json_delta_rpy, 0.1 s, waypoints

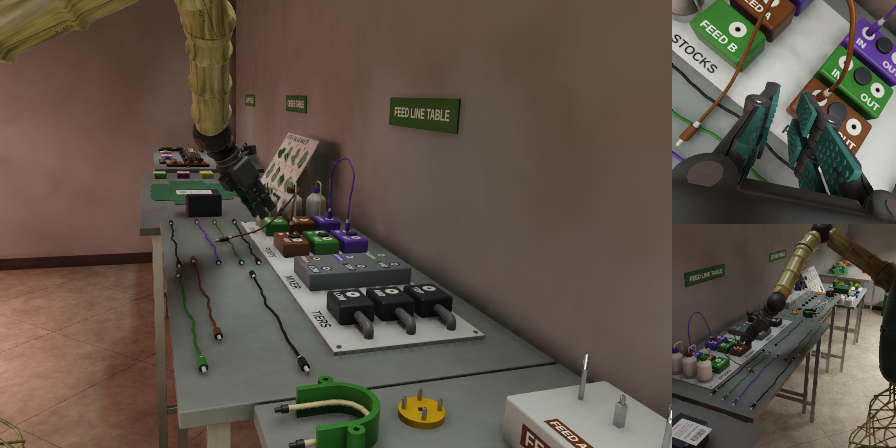R 798 -47 111, 59 11 -80, 19 -98 0, 20. Camera 215 -1279 378, 53 82 -22, 84 -54 4

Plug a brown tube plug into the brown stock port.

{"arm": {"position": {"x": -7.7, "y": 44.4, "z": -9.3}, "rotation": {"roll": -3.5, "pitch": 16.0, "yaw": -13.7}}}
